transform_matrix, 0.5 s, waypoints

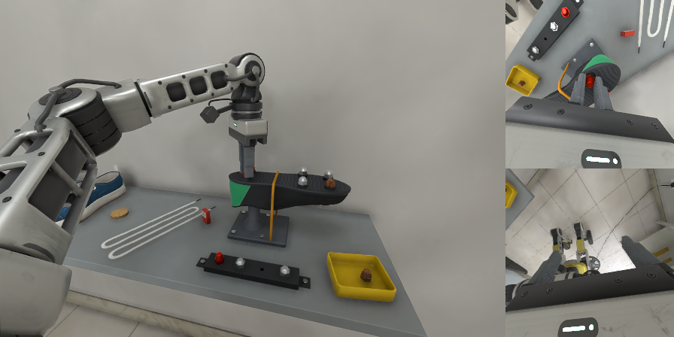R 302 -268 343, 0 0 -100, 0 -100 0, 110. L 479 339 173, 0 0 -100, 51 86 0, 16. Base. Head 36 21. Camera 115 55 354, 75 55 -36, 59 -81 0
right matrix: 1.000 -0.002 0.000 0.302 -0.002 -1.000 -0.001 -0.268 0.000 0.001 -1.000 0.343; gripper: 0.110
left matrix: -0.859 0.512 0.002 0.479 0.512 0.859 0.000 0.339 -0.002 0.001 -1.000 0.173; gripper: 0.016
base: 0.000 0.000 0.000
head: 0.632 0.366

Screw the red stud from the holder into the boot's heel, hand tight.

right matrix: 1.000 -0.003 0.001 0.302 -0.003 -1.000 -0.001 -0.268 0.001 0.001 -1.000 0.343
left matrix: 0.078 0.997 0.000 0.479 0.997 -0.078 -0.001 0.339 -0.001 0.000 -1.000 0.173; gripper: 0.000
